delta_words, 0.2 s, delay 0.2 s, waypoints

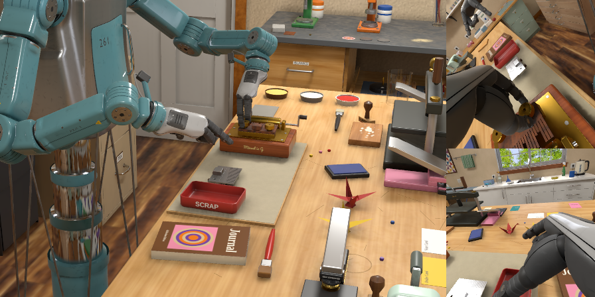R -30 573 1521, 33 65 68, 92 -5 -39, 72, tips 15 -12 123, 16 106 124, 6 44 75. L 73 662 1896, 0 100 -1, 24 1 97, 10, tips 11 -29 125, 19 -63 126, 7 -44 70. Base. Camera 755, 1 36 93, 100 -2 0

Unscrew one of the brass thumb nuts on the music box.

R right 0 close 1t500500500i500500500m500499501 L left 1 down 1 away 1 tipaway 0 open 6t504505500i495494500m500500500 B500500500
